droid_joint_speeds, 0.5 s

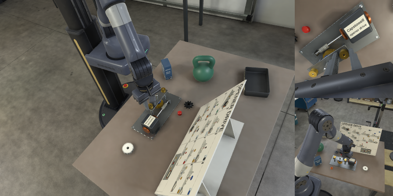R joints 37 40 97 0 43 167, 394 -257 815, 0 -1 -100, -41 -91 1, 28. Torso joints 451. Base. Camera 754 -677 1541, -42 48 -77, 86 48 -17

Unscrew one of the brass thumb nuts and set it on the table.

[0.00, 0.00, 0.00, 0.00, 0.00, -0.20, 1.00, 0.000, 0.000, 0.000, 0.000]
